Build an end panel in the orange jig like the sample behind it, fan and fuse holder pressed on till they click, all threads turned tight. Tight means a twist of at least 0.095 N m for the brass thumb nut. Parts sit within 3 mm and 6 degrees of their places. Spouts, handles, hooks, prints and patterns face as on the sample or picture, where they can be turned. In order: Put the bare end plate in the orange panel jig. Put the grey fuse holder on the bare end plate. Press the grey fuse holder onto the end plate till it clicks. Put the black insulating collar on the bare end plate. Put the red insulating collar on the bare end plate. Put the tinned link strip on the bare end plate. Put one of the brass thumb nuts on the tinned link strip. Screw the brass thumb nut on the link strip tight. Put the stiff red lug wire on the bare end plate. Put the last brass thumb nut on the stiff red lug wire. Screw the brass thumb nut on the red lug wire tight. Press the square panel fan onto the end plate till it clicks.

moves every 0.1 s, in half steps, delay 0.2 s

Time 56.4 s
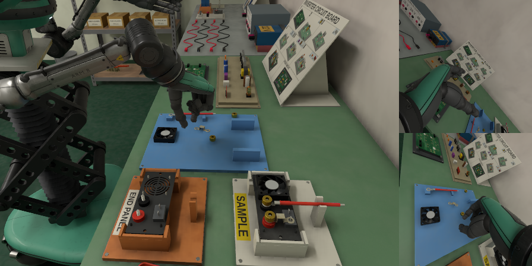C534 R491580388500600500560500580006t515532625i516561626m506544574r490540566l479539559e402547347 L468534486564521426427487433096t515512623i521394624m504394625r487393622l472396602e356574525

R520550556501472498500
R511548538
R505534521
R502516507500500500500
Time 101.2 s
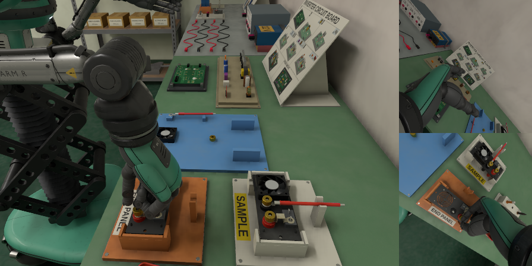C534 R471582326447584489582555518000t514539624i518553626m507544575r490541566l479539560e395525334 L468534486564521426427487433096t515512623i521394624m504394625r487393622l472396602e356574525

R493498508500374500500t501507497i500492497m500500498r500500498l500500498e497490497
R491498507502376501500t501511496i501488495m500500497r500500497
R492500505502376501500t501508497i501492497m500500497r500500497l501500497
R493500502500376500500t501503499i501497499m500500497r500500497l501501497
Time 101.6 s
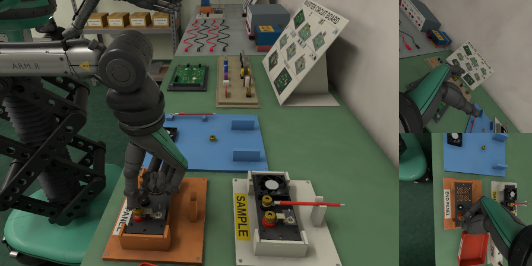C534 R471582327475584451539555574000t514541624i517551625m507544573r490541565l479539559e394523333 L468533486564521426427487433096t515512623i521394624m504394625r487393622l472396602e356574525

R491502501500376500500m500500497r500500497e479500499
R492502499500376500500t501503499m500500497l500501498e475494497
R491504497500376500500t501503499r500501498e475492497
R493506495500376500500r500501499
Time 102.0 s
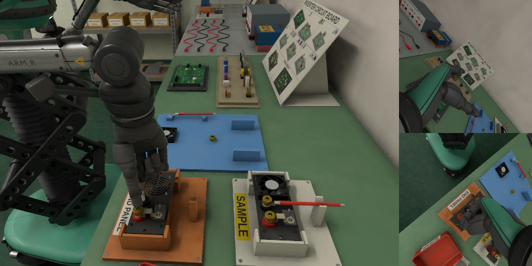C534 R471582327521584450468555578000t514540624i517551625m507544569r490541561l479540556e390523333 L468534486564521426427487433096t515512623i521394624m504394625r487393622l472396602e356574525

R493512497499402502500
R496520500499446502500t501503499
R499520504500510500500i500498499
R507516505502572501500
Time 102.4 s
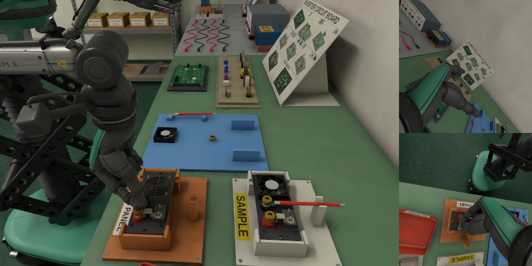C534 R471583327549584475426555539000t514540624i517551625m507544568r490541560l479540555e386522333 L468533486564521426427487433096t515512623i521394624m504394625r487393622l472396602e356574525

R511512504502610501500t501505498
R512510502502624501500i500504502e530502500
R511510498502628501500e532496499
R510510495502628501500t501506498
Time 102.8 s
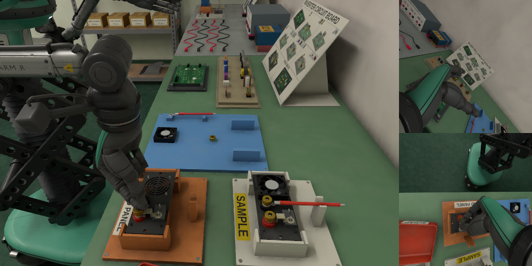C534 R471585328533584457450555567000t514536624i518546623m507544568r490541560l479540555e390523333 L468534487564521426427487433096t515512623i521394624m504394625r487393622l472396602e356574525

R509510493502628501500
R508510490500628500500t501506498
R506510489500628500500t501506498i500506501e510502502
R502510488500628500500t501505498e504504501
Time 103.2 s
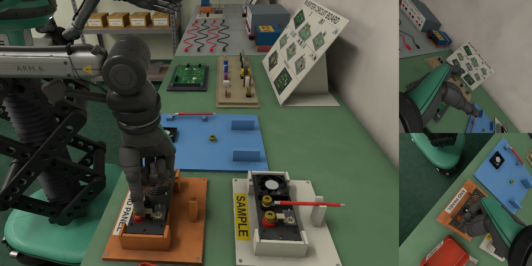C534 R472585328494584446510554583000t513535624i518545623m507544568r490541560l479540555e394523333 L468534487564521426427487433096t515512623i521394624m504394625r487393622l472396602e356574525

R500508487501628498500i500506502e497506501
R500508489501628498500e492516504
R498508489500628500500e485518505
R493508489502628501500t501504499i500506502e483524506
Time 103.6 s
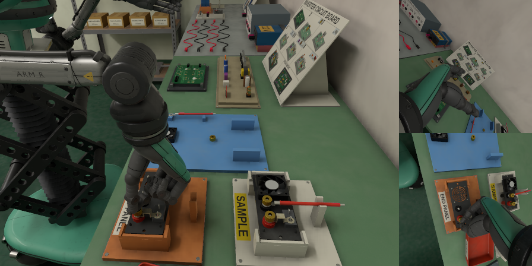C534 R472585326452584475575554538000t514536623i519546622m507544568r490541560l479540555e396524334 L468534486564521426427487433096t515512623i521394624m504394625r487393622l472396602e356574525

R491508490502628501500e476522506
R489508494500626500500
R489508496499626502500
R488508498499628502500
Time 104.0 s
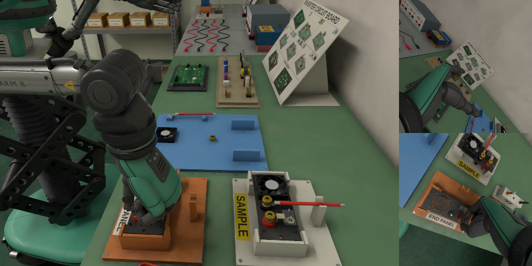C534 R471585326450584522577554467000t514536623i519546622m507544568r490541560l479540555e392528335 L468533486564521426427487433096t515512623i521394624m504394625r487393622l472396602e356574525

R489508500499628502500e474530514
R490508503500628500500e475530514
R490508505500628500500
R490508505501628503500
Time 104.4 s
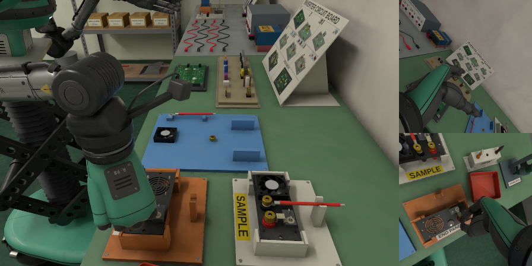C534 R470585326485584552525555420000t514536623i519546622m507544568r490541560l479540555e386534338 L468533486564521426427487433096t515512623i521394624m504394625r487393622l472396602e356574525

R493506506501600503500i500506503
R499506504501554503500
Rt500503499
hold
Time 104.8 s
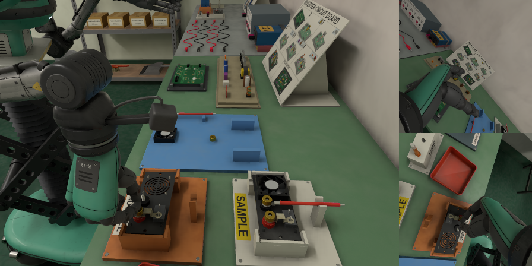C534 R470585327523584550467555423000t514536623i519546622m507544568r490541560l479540555e384540341 L468534487564521426427487433096t515512623i521394624m504394625r487393622l472396602e356574525

hold
hold
R504492501500502500500
R506480502500494500500
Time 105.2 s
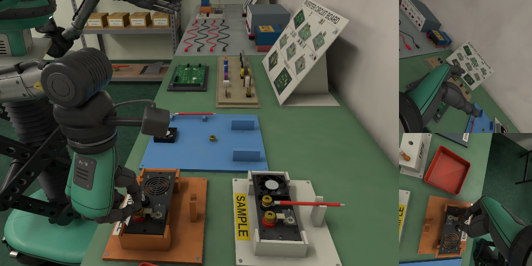C534 R470585327526584549461555426000t513536623i519546623m507544568r490541560l479540555e384541341 L468533487564521426427487433096t515512623i521394624m504394625r487393622l472396602e356574525

R507480498500454500500e506476485
R508490496500408500500t501506498i500496498e508462478
R508498496500382500500t502510497i501491496m500500498r500501499l500500499
R509498499500376500500m500500497r500501498l500501498
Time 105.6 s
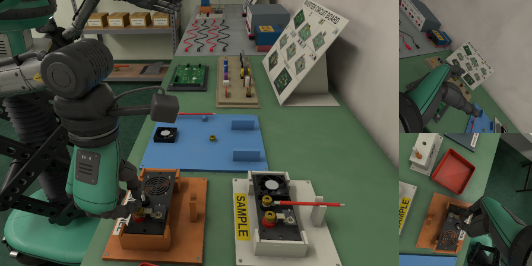C534 R470582327510584554485555418000t514539622i519551625m507544568r490541560l479540555e385537339 L468534486564521426427487433096t515512623i521394624m504394625r487393622l472396602e356575525

R510498502498376499500t501501501i499500501r500501497
R509500503499374497500t500499501r500500499e522468487
R509500505501374498500i498500500m500500501r500499501l500500501
R506500507500376500500t501501500m500500502
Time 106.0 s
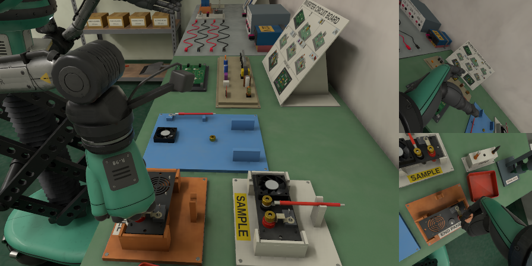C534 R471582327465584542554555436000t514540623i519552626m507544565r490542558l478541553e390530336 L468533486564521426427487433096t515512623i521394624m504394625r487393622l472396602e356575525

R504500508498376499500t501505498i500495497r500500502l501499501
R504498508499376497500t502509497i502491496m499500500r500501499l501500500
R501498509501376498500t502505498i501495498m500500497r500501497l500501498e513480494
R499498508500376500500t501500500i499500500m500500498r499501498l500501498
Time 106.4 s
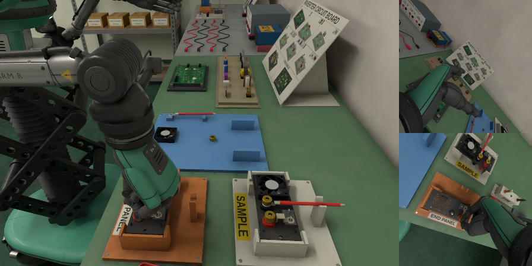C534 R471582326446584500584554500000t514541623i519551624m506544567r490542560l479541554e394526334 L468534486564521426427487433096t515512623i521394624m504394625r487393622l472396602e356574525

R497500507500374500500m501500500r499500500l500499500
R495500507500374500500m500500502r500499502l501499502
R495500509500376500500i500499500m500500502r500499502
R493500506500376500500m500500502e491492497
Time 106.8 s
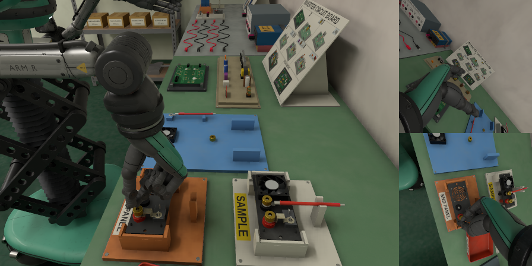C534 R471582326461584462561554558000t514540623i518552625m507544565r490542558l478541553e395524334 L468534486564521426427487433096t515512623i521394624m504394625r487393622l472396602e356574525

R492500504500376500500r500500501e486494497
R491500501502376501500t501505499i501494498m500500501
R489502500502376501500t502509497i502491496m500500499r500500499l500500499
R490504498500376500500t502505499i501495498m500500497r500501497l500500498e477496498
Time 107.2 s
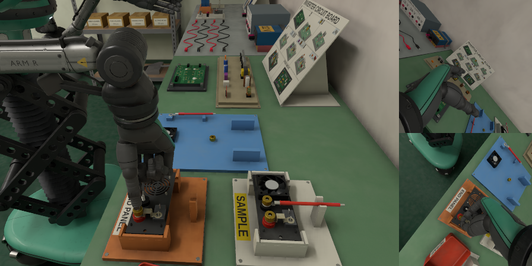C534 R471582327510584446486554583000t514540623i518551625m507544568r490542560l479541554e392523333 L468534486564521426427487433096t515512623i521394624m504394625r487393622l472396602e356574525

R491506497500376500500t501501500i499499500r500501498l500501498e475492497
R493508495500382500500i499500500m499500500r499500500l501500500
R496514499500424500500m500500502r500499502
R497520501499476502500l500499502e496514505
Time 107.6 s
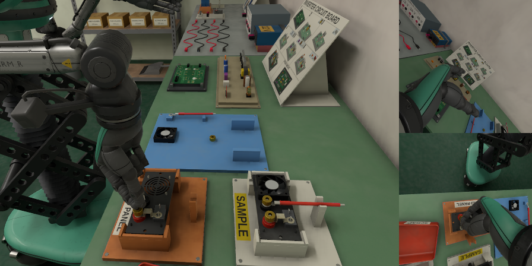C534 R471583327547584472429554544000t514540623i518552625m507544565r490542558l479541553e387522333 L468533486564521426427487433096t515512623i521394624m504394625r487393622l472396602e356575525

R502518505499542502500m500500502e508524507
R509514505500594500500t501503499r500500501l500500501e521520506
R511512504500622500500t501503499
R513510500502628501500
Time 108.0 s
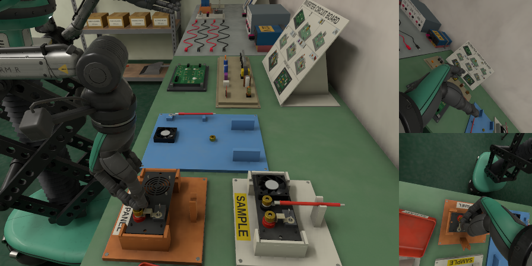C534 R471585328542584464437555555000t513537624i519546623m506544568r490541560l478540554e388526334 L468534487564521426427487433096t515512623i521394624m504394625r487393622l472396602e356574525

R511508498502628501500i499505502
R510508495502626501500
R509508493502626501500i500506502e518504503
R508508490500628500500e514504503
